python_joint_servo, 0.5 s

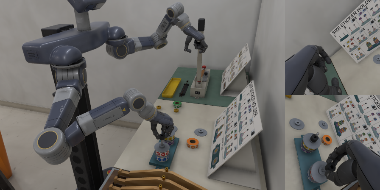R joints 67 66 -86 115 69 -66 1, 434 -158 134, 0 1 -100, 71 70 0, 16, tips 15 30 124, 25 59 126, 6 63 125, -10 43 56, -22 42 51. L joints 53 92 -49 97 74 -100 30, 505 249 369, 0 0 -100, -99 11 0, 23, tips 17 -21 107, 17 -74 108, 6 -43 74, -10 -40 66, -22 -39 59. Torso joints 589. Base. Camera 637 -874 697, -32 83 -45, 94 34 -5
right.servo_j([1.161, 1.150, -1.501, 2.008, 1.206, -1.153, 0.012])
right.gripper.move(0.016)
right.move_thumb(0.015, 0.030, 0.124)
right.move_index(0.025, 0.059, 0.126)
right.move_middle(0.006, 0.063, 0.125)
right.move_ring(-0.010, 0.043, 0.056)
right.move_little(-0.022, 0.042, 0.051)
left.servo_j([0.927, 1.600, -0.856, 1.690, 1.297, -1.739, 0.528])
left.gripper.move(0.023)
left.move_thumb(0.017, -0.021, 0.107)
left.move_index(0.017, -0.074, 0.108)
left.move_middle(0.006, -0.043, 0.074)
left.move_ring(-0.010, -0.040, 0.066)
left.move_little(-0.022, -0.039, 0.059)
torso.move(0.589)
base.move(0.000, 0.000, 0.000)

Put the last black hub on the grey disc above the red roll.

right.servo_j([1.189, 1.087, -1.601, 1.980, 1.126, -1.082, -0.020])
right.gripper.move(0.001)
right.move_thumb(0.017, 0.047, 0.119)
right.move_index(0.022, 0.049, 0.122)
right.move_middle(0.006, 0.056, 0.122)
right.move_little(-0.021, 0.041, 0.051)
left.servo_j([0.927, 1.599, -0.857, 1.689, 1.296, -1.737, 0.527])
left.move_index(0.016, -0.074, 0.108)
left.move_ring(-0.010, -0.041, 0.065)
left.move_little(-0.021, -0.039, 0.059)
